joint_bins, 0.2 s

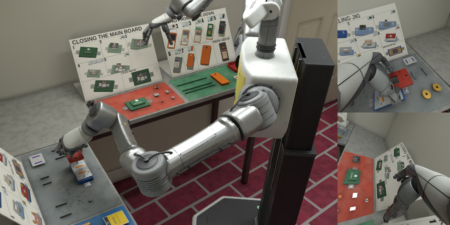R joints 9 135 -31 134 76 -19 56, 483 -475 241, 0 0 -100, 100 0 0, 104, tips 9 -10 133, 25 112 135, 7 113 135, -11 113 131. L joints 62 50 -69 105 35 -76 118, 738 173 89, 19 -31 -93, -80 -60 4, 30, tips 14 -18 124, 18 -80 124, 7 -49 68, -11 -46 60. Torso joints 668. Base. Camera 277 1295 1096, 7 -81 -58, -100 -9 1

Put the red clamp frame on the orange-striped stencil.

128 128 128 128 128 128 128 255 128 128 128 128 128 128 128 128 128 128 128 128 117 141 130 143 123 133 130 37 128 128 128 128 128 128 128 128 128 128 128 128 128 128 128 128
